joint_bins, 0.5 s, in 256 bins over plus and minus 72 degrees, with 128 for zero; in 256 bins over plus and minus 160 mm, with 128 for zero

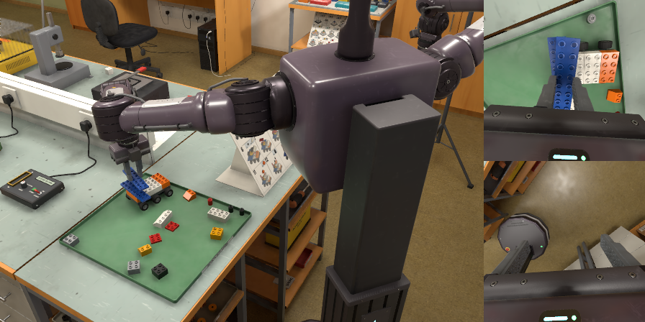R joints -5 117 -4 106 -73 23 110, 389 -474 302, 0 0 -100, 0 -100 0, 110. L joints 72 64 -86 72 -76 -4 -66, 494 463 117, 0 1 -100, 29 -96 -1, 24. Torso joints 815. Base. Camera -724 498 970, 78 -25 -57, -32 -95 -3

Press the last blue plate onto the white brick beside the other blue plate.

128 128 128 128 128 128 128 255 123 122 128 124 132 126 141 1 128 128 128 128
